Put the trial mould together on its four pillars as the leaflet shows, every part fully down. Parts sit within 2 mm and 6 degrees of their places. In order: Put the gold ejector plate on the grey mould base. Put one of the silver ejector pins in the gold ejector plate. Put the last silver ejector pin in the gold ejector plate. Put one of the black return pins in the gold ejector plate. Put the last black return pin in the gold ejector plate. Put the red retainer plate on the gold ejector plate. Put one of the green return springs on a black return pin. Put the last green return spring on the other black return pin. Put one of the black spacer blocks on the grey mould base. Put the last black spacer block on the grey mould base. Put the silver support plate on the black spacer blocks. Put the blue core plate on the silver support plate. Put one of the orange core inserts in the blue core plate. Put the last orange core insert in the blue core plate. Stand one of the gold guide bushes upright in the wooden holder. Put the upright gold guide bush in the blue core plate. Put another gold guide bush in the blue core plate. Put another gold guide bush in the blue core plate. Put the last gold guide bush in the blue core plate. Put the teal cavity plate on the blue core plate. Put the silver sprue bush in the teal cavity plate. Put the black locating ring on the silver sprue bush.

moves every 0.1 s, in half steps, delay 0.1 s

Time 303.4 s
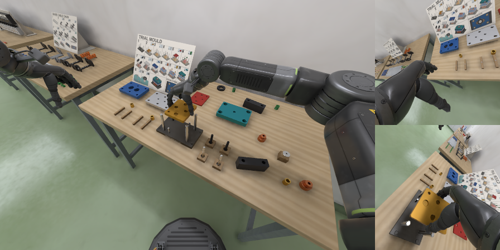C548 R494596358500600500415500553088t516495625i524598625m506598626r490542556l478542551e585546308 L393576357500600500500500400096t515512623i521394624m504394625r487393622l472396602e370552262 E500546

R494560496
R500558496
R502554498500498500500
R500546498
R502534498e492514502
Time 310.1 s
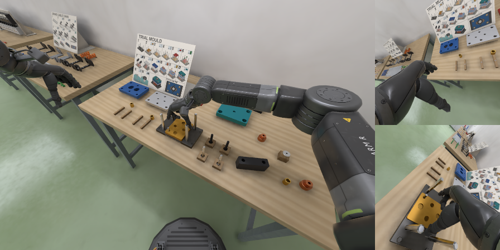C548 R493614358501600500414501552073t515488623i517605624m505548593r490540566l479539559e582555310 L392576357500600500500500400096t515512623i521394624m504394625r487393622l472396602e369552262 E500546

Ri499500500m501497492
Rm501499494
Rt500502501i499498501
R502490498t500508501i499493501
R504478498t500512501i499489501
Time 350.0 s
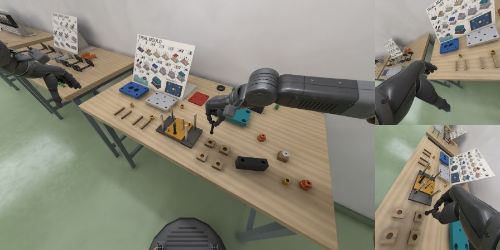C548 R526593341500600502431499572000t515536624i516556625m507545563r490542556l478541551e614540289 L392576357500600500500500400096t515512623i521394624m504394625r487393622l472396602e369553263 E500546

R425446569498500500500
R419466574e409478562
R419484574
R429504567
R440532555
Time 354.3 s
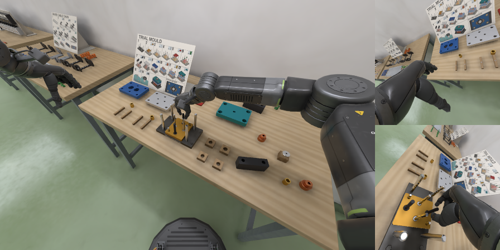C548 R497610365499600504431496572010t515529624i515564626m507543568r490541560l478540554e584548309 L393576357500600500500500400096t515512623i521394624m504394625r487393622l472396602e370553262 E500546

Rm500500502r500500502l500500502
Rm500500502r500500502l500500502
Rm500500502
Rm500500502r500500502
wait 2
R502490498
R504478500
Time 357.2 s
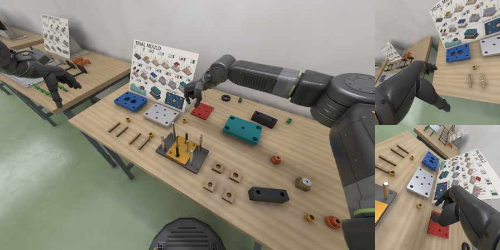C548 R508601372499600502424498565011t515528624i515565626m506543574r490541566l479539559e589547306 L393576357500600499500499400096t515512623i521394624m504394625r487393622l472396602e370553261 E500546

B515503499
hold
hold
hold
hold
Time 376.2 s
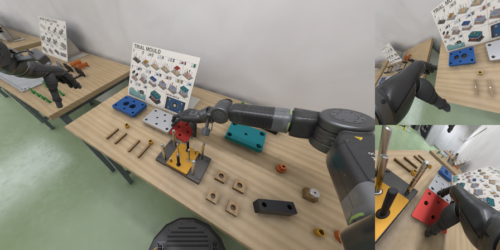C548 R498625356477597511413474542096t515487623i524604625m506607625r490540566l478539560e596566303 L392576357500600500500500400096t515512623i521394624m504394625r487393622l472396602e369553262 E500546

Rt501501500
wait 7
Rt501502500
hold
Rt501503500
Rt500512504i500497501m500497500
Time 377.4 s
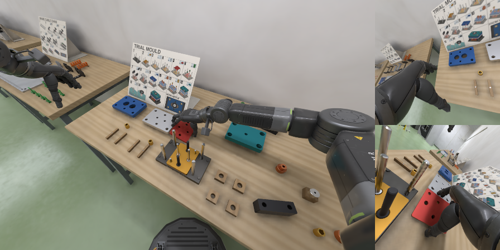C548 R498625356477597511413474542096t515488622i524604625m506607625r490540566l478539560e596566303 L392576357500600500500500400096t515512623i521394624m504394625r487393622l472396602e369553263 E500546

Rt500513503i500492501m500491500
Rt500511502i500489500m500488500
Rt500510500i500501500m500488500
Rt500505501m500499500
Rt500518503i500497501m500496500r500500498l501500498
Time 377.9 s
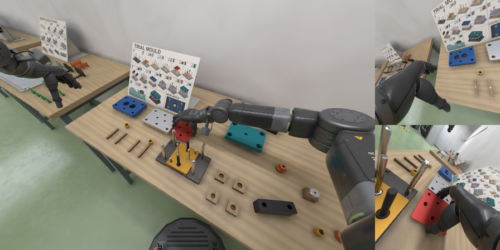C548 R498625356477597511413475542090t515494624i524600626m506598625r490540566l478539560e596566303 L392576357500600500500500400096t515512623i521394624m504394625r487393622l472396602e369553263 E500546

Rt501529502i499489502m500489500r500500497
Rt501532501i499489502m500486500l501501497
Rt501532500i499489502m500485500r500500497
Rr500500497l501500497
Rt501526501i500494501m500490500l500500498
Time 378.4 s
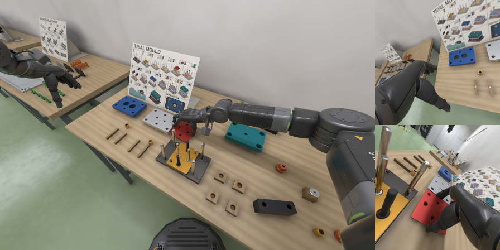C548 R498625356477597511413474542086t515496625i523597627m506597625r490540562l479540557e596566303 L392576357500600500500500400096t515512623i521394624m504394625r487393622l472396602e369553263 E500546

Rt501519502i500497501m500494500r500500497l500500498
Rt500512501i500501500m500498500r499501498l500501498
Rt500505500r499501499l500501499
Rt500499500i500502499m500502500r500501501
Rt500493500i500504499m500506501r500500502l500500502
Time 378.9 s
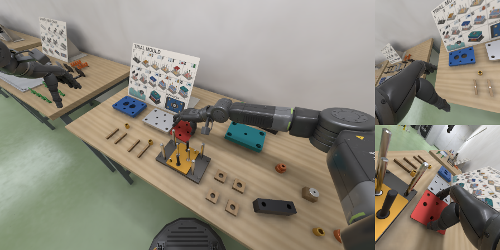C548 R498624357477597512413474542078t515503625i523598627m506593625r490541559l479541554e596566303 L392576357500600500500500400096t515512623i521394624m504394625r487393622l472396602e369553263 E500546

Rt500488499i500507498m500512501r500501504
Rt501486497i501509497m500511500r500499505l501498504
Rt501486496m500507499r500499505
Rt501489496l500499503
Rt501495499i500503499
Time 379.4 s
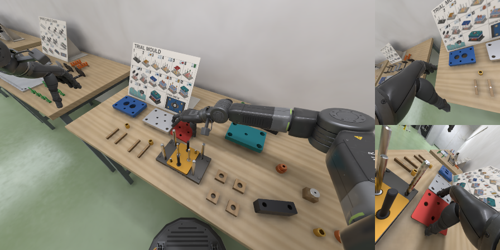C548 R498625356477597511413475542096t516489623i524603625m506606625r490540565l479539558e596566303 L392576357500600500500500400096t515512623i521394624m504394625r487393622l472396602e370553262 E500546

Rt500497499
hold
Rt499500500
Rt499501500
hold
Rt500501501
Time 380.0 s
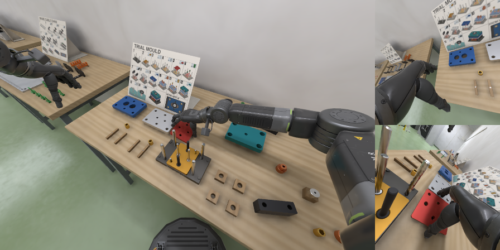C548 R498625356477597511413474542096t515485622i524605625m506606625r490540566l478539559e596566303 L392576357500600500500500400096t515512623i521394624m504394625r487393622l472396602e369553262 E500546

Rt500502501
hold
hold
R500498498500500500500t499502501
R500500498498500498500
R504500498t499502501
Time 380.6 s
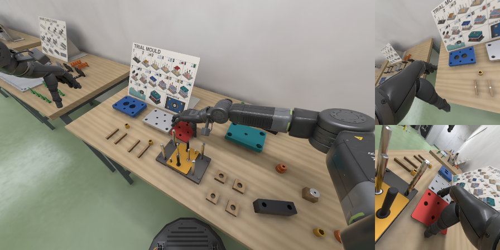C548 R498625356477597511413474542096t515486623i524605625m506606625r490540566l478539559e596566303 L392576357500600500500500400096t515512623i521394624m504394625r487393622l472396602e369553263 E500546

R506500496500500498500
R510498494
R514498493t500501500
R514500493500500500500
R512502493498500498500t501500500e504492500
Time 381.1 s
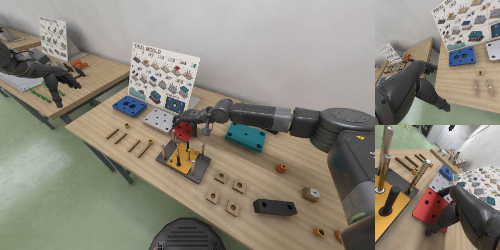C548 R499626355479597511413476543096t514489623i524605625m506607625r490540566l478539559e597566302 L392576357500600500500500400096t515512623i521394624m504394625r487393622l472396602e370553262 E500546

Rt501499500
R504502496498500496500
Rt501498499
R502502498t501498499
Rt501497499
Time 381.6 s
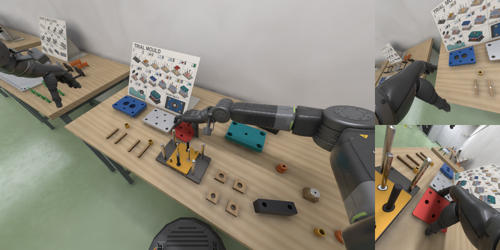C548 R501626355481598509412479543096t514489623i524606624m506607625r490540566l478539559e597564303 L392576357500600500500500400096t515512623i521394624m504394625r487393622l472396602e369553262 E500546

Rt502497499i500501500
hold
hold
hold
Rt501503501i500496501m500499500
Rt500513502i500490501m500493500
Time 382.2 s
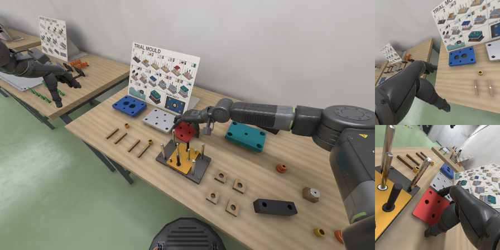C548 R501626355481598509412479543096t515487622i524606624m506607625r490540566l478539559e597564303 L392576357500600500500500400096t515512623i521394624m504394625r487393622l472396602e369553262 E500546

Rt500517502i500488501m500488500
Rt500513501i500500501m500488500
Rt500504501i500499501m500500501
Rt500509502i499491501m500498501r500500499l501500499
Rt500516502i499488501m500493500r500500497l501500497
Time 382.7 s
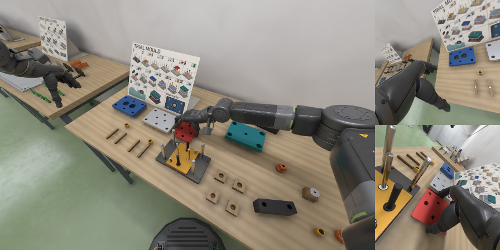C548 R501626355482598509412480543090t515495624i524600626m506600626r490540566l478539559e596564303 L392576357500600500500500400096t515512623i521394624m504394625r487393622l472396602e369553263 E500546

Rt500523502i500490500m500492500
Rr500500497l501500497
Rt500522502r500500497l501501498
Rl501501498
Rr500500497l500500498
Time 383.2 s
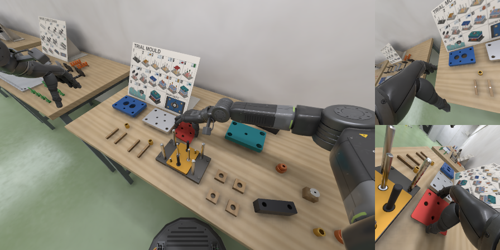C548 R501626355482598509412480543088t515495624i524598625m506598626r490540561l479540555e596564303 L392576357500600500500500400096t515512623i521394624m504394625r487393622l472396602e369553263 E500546

hold
Rr500501497l500500498
Rt501528501i499488501m500491500
Rt501534500i499485502m500487500l500501499
Rr499501499l500501499
Rt501535500i499484502r499501499
Rt501534500i499484501l500501499
Rm499486500r500501499
hold
Rr500501499l501499503
Rl501499504
Rl502500504
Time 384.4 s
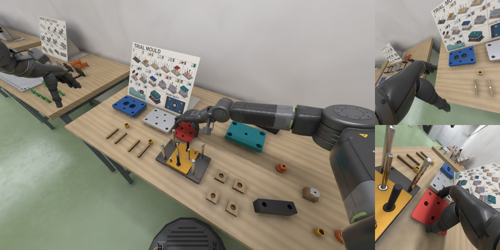C548 R501626355482598509412480543087t515496624i524598625m506598626r490542556l478541552e596564303 L392576357500600500500500400096t515512623i521394624m504394625r487393622l472396602e369553263 E500546

Rl500499505
Rl500499505
Rl500500505
Rl500500505
Rl500500505
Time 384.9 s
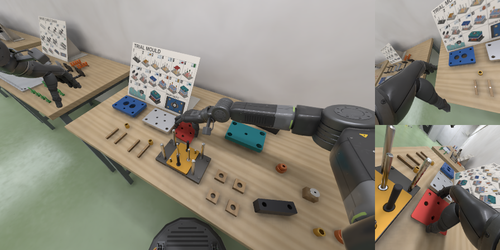C548 R501626355482598509412480543087t515496624i524598625m506598626r490543556l479539559e596564303 L392576357500600500500500400096t515512623i521394624m504394625r487393622l472396602e369553263 E500546

Rl500501505
Rl500501505
Rl501502505
hold
hold
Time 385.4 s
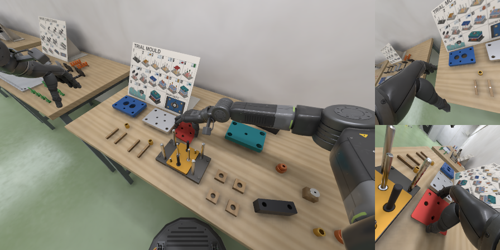C548 R501626355482598509412480543087t515496624i524598625m506598626r490543556l478540566e596564303 L392576357500600500500500400096t515512623i521394624m504394625r487393622l472396602e369553263 E500546

Rl502496499
Rl500500504
Rl499502505
Rl499502506
Rl499503506
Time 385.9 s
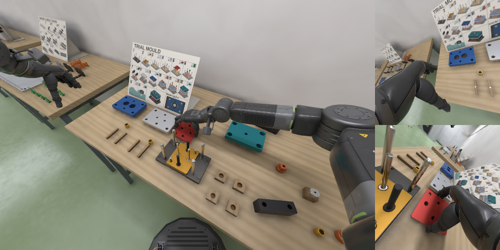C548 R501626355482598509412480543087t515496624i524598625m506598626r490543556l478541571e596564303 L392576357500600500500500400096t515512623i521394624m504394625r487393622l472396602e369553263 E500546

Rl499503505
Rl500504505
Rl500504505
Rl500504505
hold
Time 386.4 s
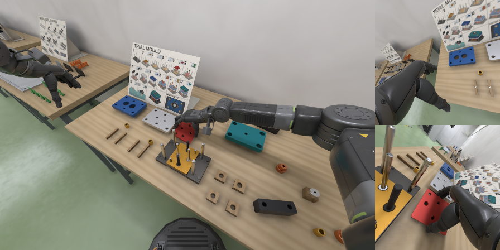C548 R501626355482598509412480543087t515496624i524598625m506598626r490543556l477545580e596564303 L392576357500600500500500400096t515512623i521394624m504394625r487393622l472396602e369553263 E500546

hold
Rl502496500
Rl500503504
Rl500505505
Rl499505505
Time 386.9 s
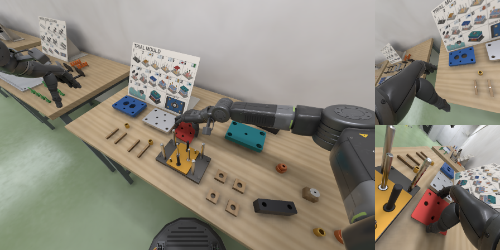C548 R501626355482598509412480543087t515496624i524598625m506598626r490543556l477546584e596564303 L392576357500600500500500400096t515512623i521394624m504394625r487393622l472396602e369553263 E500546

Rl500505504
Rl500503503
Rl501503503
Rl500502503
hold
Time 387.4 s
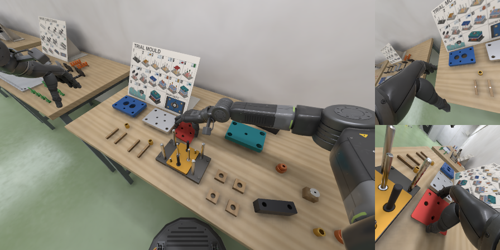C548 R501626355482598509412480543087t515496624i524598625m506598626r490543556l476554591e596564303 L392576357500600500500500400096t515512623i521394624m504394625r487393622l472396602e369553263 E500546

hold
Rl500496501
Rl501502502
Rl501503503
Rl501505503
hold
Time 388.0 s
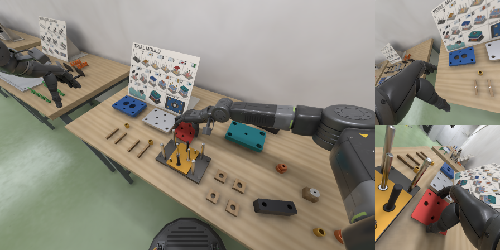C548 R501626355482598509412480543087t515496624i524598625m506598626r490543556l476557596e596564303 L392576357500600500500500400096t515512623i521394624m504394625r487393622l472396602e369553263 E500546

Rl500502502
Rl500502502
Rl500502502
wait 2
R500498500
R500494500
R500490500500500500500
R502486498500500498500
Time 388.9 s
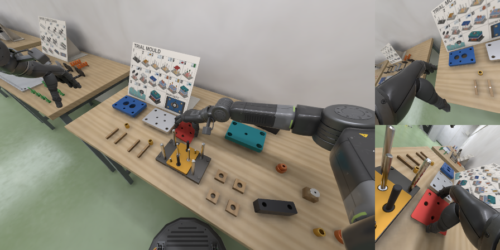C548 R501625355482598509412480543087t515496624i524597625m506597626r490543556l476560599e596564303 L392576357500600500500500400096t515512623i521394624m504394625r487393622l472396602e369553263 E500546

R502490498498500494500
R504496496496500494500t503513499l499502502
R502492498496500494500t501508499
R502486498496500492500l500502502
R500486498494500490500l500502502
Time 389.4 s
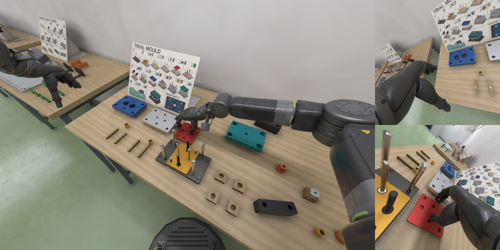C548 R501623354487599506411486544040t516528624i523582626m506584626r490543556l476562601e595561304 L393576357500600500500500400096t515512623i521394624m504394625r487393622l472396602e369553262 E500546

R502488498494500490500l500502502
R502488498496500490500l500503502
R502488498496500490500l500503502
R502488498496500490500l500503502
R502488498494500492500l499503502
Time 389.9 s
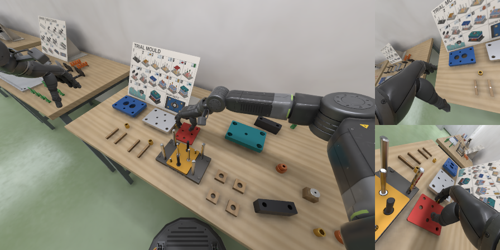C548 R501620354496600502410496544039t516529624i523582626m506584626r490543556l476566604e592557306 L392576357500600500500500400096t515512623i521394624m504394625r487393622l472396602e369553262 E500546

R502490498496500492500l499503501
R502492498496500494500l499503501
R502494498498500496500l500503501
Rl500503501
Rl500503501
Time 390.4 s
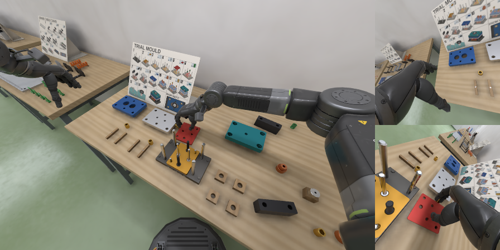C548 R502619354501600498410502544039t516529624i523582626m506584626r490543556l474571606e590555307 L392576357500600500500500400096t515512623i521394624m504394625r487393622l472396602e370553262 E500546

Rl500503501
hold
Rl499503501
hold
Rl499503501
Rl500503501
R502500496t499482500i501500499m501498500r500498510l504471488
R500500494t499477500i501505499m501503500l506458461
R500502492502498500500t500475500i501511499m500509500l505468455
R498502490t500479500i500515500m500515500r500500503l501493468
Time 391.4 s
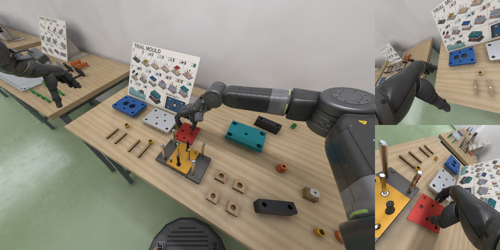C548 R502619354501600498410502544052t515516625i524583626m506584626r490540563l478547595e590555307 L392576357500600500500500400096t515512623i521394624m504394625r487393622l472396602e369553262 E500546

R500502490502498502500t500483500i500516500m500517500l500500489
R500502490t500486498m500514499l501500498
R500502490i500506499l501500498
R497502488502500502500i500504499l501500498
R498502490m500501500
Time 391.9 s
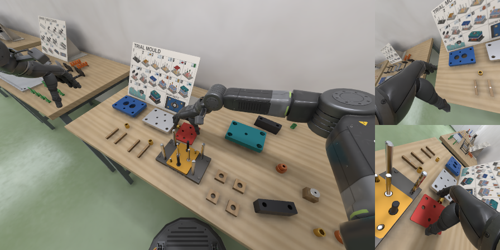C548 R501620352501600499410501543096t515489623i524603625m506605625r490540566l479539563e590555307 L392576357500600500500500400096t515512623i521394624m504394625r487393622l472396602e369553262 E500546

R500502490l500500498
R500502492
hold
hold
hold
